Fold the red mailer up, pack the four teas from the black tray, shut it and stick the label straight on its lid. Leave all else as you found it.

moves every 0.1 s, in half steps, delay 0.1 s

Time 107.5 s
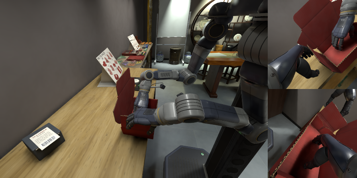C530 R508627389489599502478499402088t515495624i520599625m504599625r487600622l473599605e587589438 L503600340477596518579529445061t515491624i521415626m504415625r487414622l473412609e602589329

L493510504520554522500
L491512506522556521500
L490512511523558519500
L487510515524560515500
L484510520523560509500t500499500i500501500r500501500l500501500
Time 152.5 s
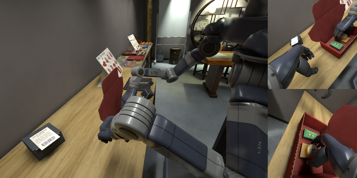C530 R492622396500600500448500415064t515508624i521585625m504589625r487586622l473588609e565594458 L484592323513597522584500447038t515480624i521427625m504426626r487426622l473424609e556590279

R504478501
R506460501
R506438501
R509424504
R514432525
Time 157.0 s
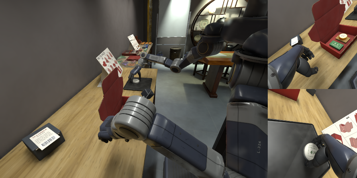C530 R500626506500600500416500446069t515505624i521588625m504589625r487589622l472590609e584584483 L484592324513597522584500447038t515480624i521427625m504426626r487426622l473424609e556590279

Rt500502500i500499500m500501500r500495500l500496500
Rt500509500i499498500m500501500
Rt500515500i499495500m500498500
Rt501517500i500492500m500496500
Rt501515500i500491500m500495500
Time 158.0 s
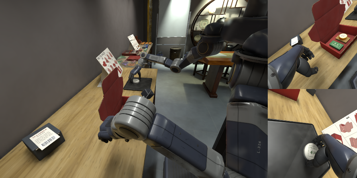C530 R500626506500600500416500446065t515507624i521586625m504587625r487582622l473583609e584584483 L484592324513597522584500447038t515480624i521427625m504426626r487426622l473424609e556590279

R502478500
R501454498
R501428496
R501416487e498474519
R501418469500496500500
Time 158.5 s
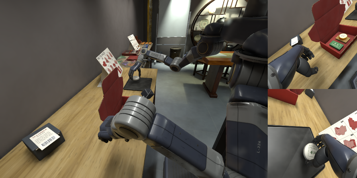C530 R499612505500600500416500446065t515507624i521586625m504587625r487582622l473583609e584581486 L484592324513597522584500447038t515480624i521427625m504426626r487426622l473424609e556590279

R501432446500492500500
R499454414500486500500
R499474385500480500500
R498486367500478500500e490522478
R498492358500476498500e488522476
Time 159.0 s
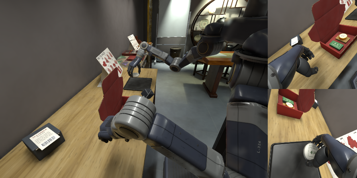C530 R499601480500600501424501435065t515507624i521586625m504587625r487582622l473583609e583584483 L484592324513597522584500446038t515480624i521427625m504426626r487426622l473424609e556590279

R504498357498476499500e485524471
R511500359498478500500e484526469
R515502360498480500500e486524468
R518504362500480500500e482520467
R511504368500484500500e474514469
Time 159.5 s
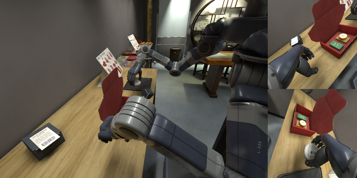C530 R501601445500600501438501422065t515507624i521586625m504587625r487582622l473583609e580589476 L484592324513597522584500447038t515480624i521427625m504426626r487426622l473424609e556590279

R500504372498488500500e464506470
R486502376498492500500
R476500378
R470500380500498500500
R470500380500496500500
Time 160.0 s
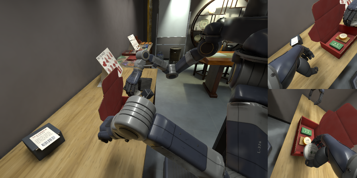C530 R498602410500600501445501417065t515507624i521586625m504587625r487582622l473583609e569590467 L484592324513597522584500447038t515480624i521427625m504426626r487426622l473424609e556590279

R470500380
R469502384499498502500e440474449
R472514402499498502500e454480454
R478528425499498502500
R484548459
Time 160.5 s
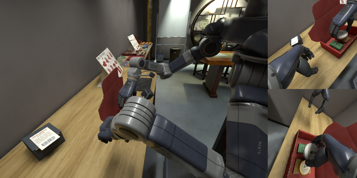C530 R490606378501600501448501415065t515507624i521586625m504587625r487582622l473583609e551584451 L484593323513597522585500447038t515480624i521427625m504426626r487426622l473424609e556590279

R490560486
R496556499498500500500
R497542503
R499532504
R501526504
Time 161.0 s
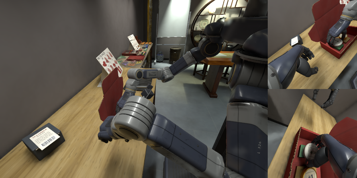C530 R488618376501600500448501415065t515507624i521586625m504587625r487582622l473583609e554588449 L484592324513597522584500446038t515480624i521427625m504426626r487426622l473424609e556590279

R503514503
hold
Rt499516499i499491500m501495499r501498500
hold
R502502501t499512500i499493500m501496500r500498500
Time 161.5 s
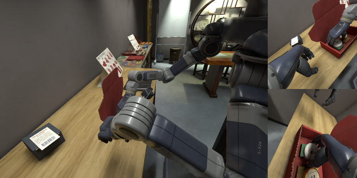C530 R488621376500600500448500415065t515507624i521586625m504588625r488582622l473583609e555589449 L484592323513597522585500447038t515480624i521427625m504426626r487426622l473424609e556590279

Rt500504500i500498500m500499500r500499500
Rt500499500i500501500m499501500r500501500l500501500
Rt500498500i500502500m499502500r500503500l500503500
Rt500497500i500503500m500503500r500504500l500503500
Rt500496500i500504500m500504500r500505500
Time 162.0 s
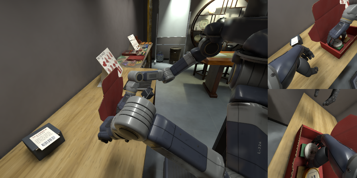C530 R488621376500600500448501415070t515504624i521589625m503590625r488584622l473586609e555589449 L484592323513597522584500447038t515480624i521427625m504426626r487426622l473424609e556590279

Rt500495500i500506500m500505500r500511500l500509498
Ri500504500r500509500
Rl500506498
Rm501500500l500502499
R502494501
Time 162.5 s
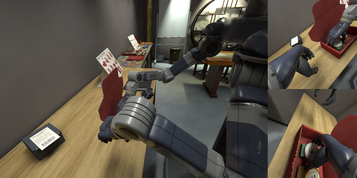C530 R488621376500600500448501415080t515499624i521594625m503595625r487595622l473594607e555589449 L484592323513597522584500447038t515480624i521427625m504426626r487426622l473424609e556590279

R502478501
R504460501500502500500
R508440498500504500500
R509428496500508500500t500504500i500495500m500496500r500497500l499495502e479472507 L499498502
R512434489500524500500t500512500i500487500m500488500r500489500l499487502 L483500508507494496500
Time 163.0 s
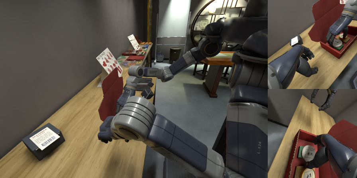C530 R489611376500600500446500416080t515499624i521594625m504594625r487595622l473593608e553587449 L484592323513597522585500447038t515480624i521427625m504426626r487426622l473424609e556590279

R517448477500542500500t500512500i500487500m500488500r500489500l500488501 L463502515517490492500
R522464462500560500500t500511500i500488500m500488500r500489500l500490499 L438504525528484489500
R524478453500572500500t500511500i500488500m500488500r500488500l500491499 L419506532536478487500
R524490447500576500500t500510500i500490500m500488500r500488500l500496500 L402510538543474483500
R521496443500574502500t500510500i500495500m500495500r500494499l500496500 L395510540547472480500e448490533
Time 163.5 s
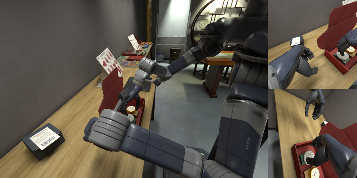C530 R493601367501600500412501453043t515516624i521573625m504575625r487576622l473574609e549584443 L468593330518587546591503459038t515480624i521427625m504426626r487426622l473424609e549590282

R517500451500562502500t500503500i500497500m500497500r500495499 L399510543547472482500e453490534
R513502462500548500500t500503500 L414510544544474485500e462494536
R507500480500526500500t501502500i500497500m500498500r500498500 L447512546532482488500
R505500495500508500500t500502500i499500500 L479512550523490492500
Ri500501500 L504512557518494498500
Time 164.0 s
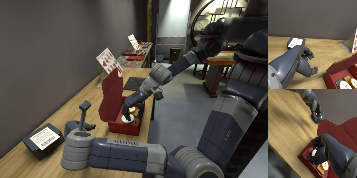C530 R496601357500600500400500494030t515524625i521568625m504569625r487570621l473572609e545582427 L446596344518559579598499479038t515480624i521427625m504426626r487426622l473424609e538588293

Ri500501500 L515514560514498499500
L518512555512500499500
R502498500 L515510544510500498500
L510506524506500499500
hold
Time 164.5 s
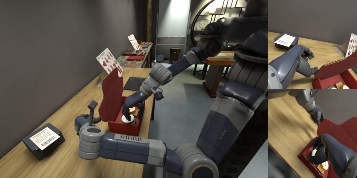C530 R496601357500600500400500494030t515524625i521569625m504569625r487570621l473572609e545582426 L449599357518550585598499480038t515480624i521427625m504426626r487426622l473424609e541594299

hold
hold
hold
L502496501t500500501
R503498503 L503496503
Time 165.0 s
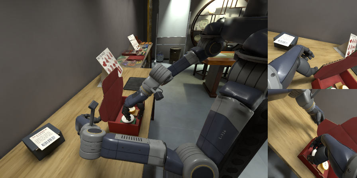C530 R496601357500600500400500494030t515524625i521569625m504569625r487570621l473572609e545582427 L449599357518550585598500480038t515480624i521427625m504426626r487426622l473424609e541594299

hold
hold
hold
R498518500500502500500 Lt500500499
R496536499500506500500
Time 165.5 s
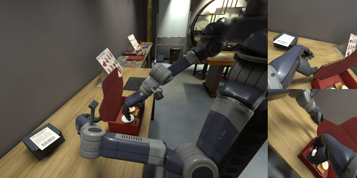C530 R496601357500600500400500494030t515524625i521569625m504569625r487570621l473572609e545582427 L449599357518550585598500480038t515480625i521427625m504426626r487426622l473424609e541594299

R498540500
R500532500
R500528502
R504528501e504506507 L504498501t500502500i500498500m500498500r500498500l500498500
R503528503t501500500 L515498494500502500500
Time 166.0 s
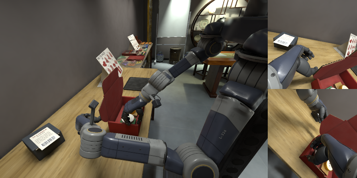C530 R495608356500600500400500496029t514525624i521569625m504569625r487570621l473572609e547585427 L450599357518550585598500480038t515479624i521427625m504426626r487426622l473424609e541594299

L528500489500504500500t500503501
L538502489500504500500
Rt502499501 L544500495
L546500503t500503500
Ri500502501 L545498514t500502500i500502500m500502500r500502500l500502500e535520500
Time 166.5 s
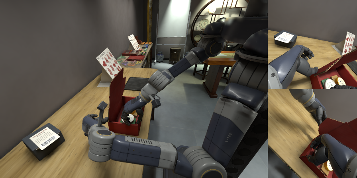C530 R495609356500600499400500496029t514524624i521568625m504568625r487570621l473572609e547584427 L459599355519551584597500478039t514478625i521425625m504424626r487424622l473422609e547598298

Rt503499501m499501500 L542498527
Ri500503501m499502500 L536498537t502501501i500504500m500504500r500504500l500503500
L525500545t503501501i500501500m500501500r500505500l499504500
Rt503500501i501504500 L516500550t503491498i500506499m500504499r500506500l499506500
Ri501504501 L506500550t504481494i500512497m500507498r500505500l500505500
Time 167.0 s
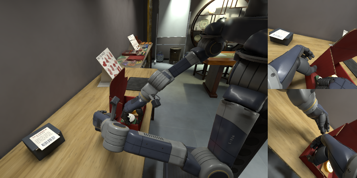C530 R495609356500600500400500496029t515525624i521568625m503570625r487570621l473572609e547584427 L467599364519551584597500477028t513472623i521429625m504428625r487430622l472428609e554603301

L497502548t505471489i500517496m500510497r500504500l500504500
Ri500500501m501500500 L490502542r500503500l500503500
Rt502499502i500498500 L488500534i500514496m500506498r500503500l500504500
Ri500498499m501500501 L493498520t503487495i500513496m500505499r500504500l500504500
Rt501499501 Lt503486494i499514495m500505499r500504500l500504500
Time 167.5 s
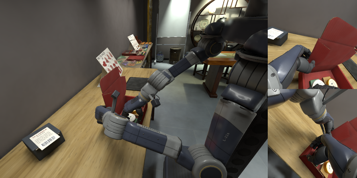C530 R495608357501600500400501497030t516525625i521570626m503569625r487570621l473572609e547584427 L466599372520551584597500477001t515455618i521439623m504438622r487435622l472434609e551602303

Rm501501501 Lt502486494r500504500l500503500
Rt500498501 Li499514495m500505499l500503500
Rt500498501 Lt503484493i500515495
Rm501502501 Lt503483492i500516494m501506498r500502500
Rt499498500 Lt503482492m501506498l500502500
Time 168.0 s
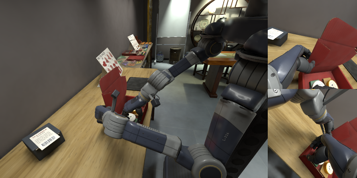C530 R495608357501600500400501497029t517525625i521569625m504569625r487570621l473572609e547584427 L466599372519551584597500478000t515455620i520440624m504440623r487440622l472439609e551602303

Li500517494m500507498r500502500
Lr501506498
Rt498498500m502503501
Lt502486494i499513495m501505498r501504498
R508528498 Lt501495498i500504498m500501499r500501500
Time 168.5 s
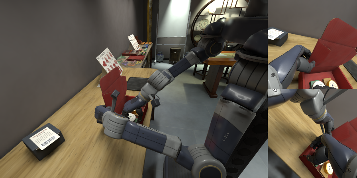C530 R495608357500600500400500497030t517524624i521569625m504568625r487570621l473572609e547584427 L465599372519550584597500478000t515456620i521441624m504441624r488442622l472440609e551602303

Rt497499501 Lt500500499i500499500m500499500r499498500l500499500
Rt498502500i500499500m500501501 Lt500502500i500497500m500497500r499497500l500497500
Rt499506499i500496499m500499500 Lt500503500i500497500m500497500r500496500l500496500
Rt499510498i499495499m500498500 Lt500503500i500496500m500496500r500495500l500495500
Rt499508498 Lt500518503i500488501m500488501r501487500l500489500
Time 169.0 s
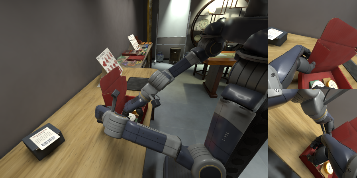C530 R495609357500600500400500497027t516526624i521567625m504569624r487570621l473572609e547584427 L466599373520550584597500477007t514460621i521437624m504437624r487438622l473437609e551602303

Rt500506499 Lt501523503i500490501m500490501r500488500l500489500
Rt500505500i500498500 Lt502523503m500493501l500490500
Rt500504500 Lt502516501l500495500
Ri500499500 Lt502510500i500499500m500499500
Rt500502500m501500501 Lt501504500
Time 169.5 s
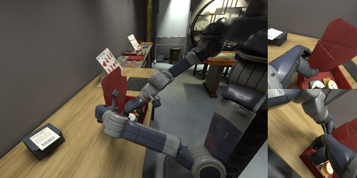C530 R495609357500600500400500497025t516527623i521566625m503567624r487570621l473572609e547584427 L466599373520550584597500477047t515488624i521427625m504426625r487425622l473423609e551602303

Rt500501501i500501500m501501501 L500500500500502500500t501502500i500497500m500497500r500498499l500498500
Rt500500501 L501500494500510500500t500499500
Ri500502500 L502500483500516500500t500497500
Rt499499500 L502500475500512500500t500496500
L501500469t500495500
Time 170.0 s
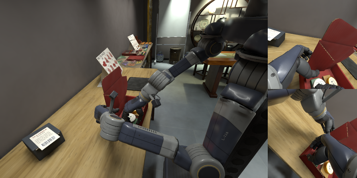C530 R495609357500600500400500497026t516527624i521568625m504567625r487570621l473572609e547584427 L466599371526550582595500470051t516490624i521424625m504424625r487423621l473421609e549601302

L494500467t500494500
Rt499503501i500499500 L489500462t499495500
Rt500507499i500496499m500500501 L487498456496500501500e493486479
R504522501502500500500t500509499 L490494449492500502500
R504506501502504500500t500506499 L491490438486500503500
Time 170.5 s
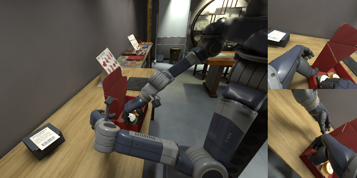C530 R495609357500600500400500497025t516527623i521567625m504567625r487570621l473572609e547584427 L464598360526552581595500469045t515483624i521423625m504423625r487423621l473421609e548599299

R505486503502508501500t500504500i500499500 L494488432484500504500
R507458511500510502500t500500501i499500500m501502500r500501500l500501500 L496488441487500505500
R516438525497512503500t499493501i500505501m500505500r500503500l500503500 L503488460491500504500
R531450558492508502500t499490501i500507501m500506500r500504500l500504500 L504490483
R539472591488502501500 L503496495
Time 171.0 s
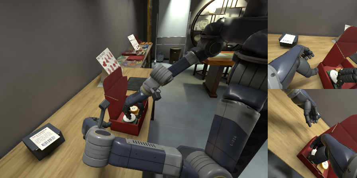C530 R497600360500600499400500505027t515527624i521569625m504570625r487572621l473574609e545583426 L463596345524561575595500469045t515483624i521423625m504423625r487423621l473421609e547595293

R545484615485500499500i500503500e551546592
R548486622484500500500t500498500e568548592 L505500503498502500500t500496500i500505500m500504500r500504500l500503500
R551486623484500500500e584550582 L514496499491504504500m500505500l500504500
R551486623484498500500 L527492493482506509500t500496500i500505500m500505500r500505500
R545486623485498499500 L543488490472510511500t500496500i500504500m500504500r500504500l500504500
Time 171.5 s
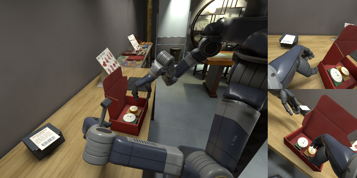C530 R509595391499599484400500506037t515521624i521573625m504573625r487574621l473576609e561595448 L464596344524565572595500467037t515480624i521428625m504428625r487426621l473424609e547595292

R534488623485500499500 L554486487463514515500e512490474
R510492623482502500500 L566484492455518519500t500494499i500504499e513488470
R485494623478506501500 L577484502452520522500t500498500i501500500
R464498622478508501500 L589488526456518521500t500495499i500503499m500502499
R449500620478508503500 L595492553462516520500t500501500i500498500m501500500
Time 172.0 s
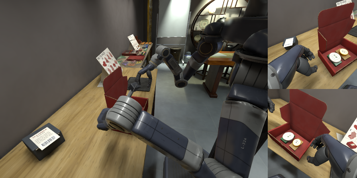C530 R511593423497594466400500508037t515521624i521573625m504573625r487574621l473576609e585604457 L481593342519591538589501454028t515474624i521432625m504431625r487430621l473428609e551593286

R439500614478508503500 L593498578467514518500m500499500
R434502601474508504500e490478533 L583502595471512515500t500503501e476498518
R426506576465514507500 L565508608480506511500e453490528
R418512551455522511500 L549512618487502507500
R415516523453524511500 L538514622491502506500
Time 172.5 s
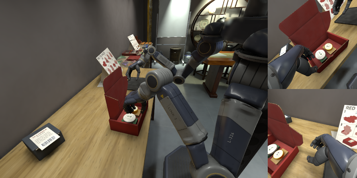C530 R492593448489581442402500518037t515521624i521573625m504573625r487574621l473576609e585600464 L502594365508599511584500446031t515476624i521431625m504430625r487430621l473428609e548594290

R423518504457522510500 L534514623491502506500
R444516481467514508500 L534514623491500506500
R464516462479508507500 L533514619493500506500e437470598
R477516448485504506500 L530512604495500505500e452470590
R483516440485500506500 L525508586495500505500
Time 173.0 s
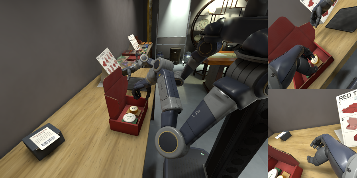C530 R475597445475558422405500531037t515521624i521573625m504573625r487574621l473576609e581602459 L510598398502600503584500446031t515476624i521431625m504430625r487430621l473428609e528588312

R486512444489500505500 L520506563497500503500
R490510457493502504500 L513504544499500502500
R494506475494500501500 L507502521
R500502490498500500500 L503500505
hold
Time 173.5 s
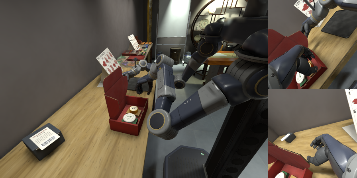C530 R472599434474550418405500531037t515521624i521573625m504573625r487574621l473576609e582604454 L513600411500600500584500446031t515476624i521431625m504430625r487430621l473428609e523584328

hold
hold
hold
R501498498 L501500498
R501498496 L501502496
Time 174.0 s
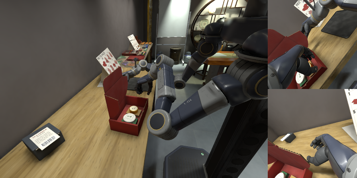C530 R472599434473550418405500531037t515521624i521573625m504573625r487574621l473576609e582604454 L513600411500600500584500446031t515476624i521431625m504430625r487430621l473428609e523584328

hold
hold
hold
L500518500
L499538502500498500500
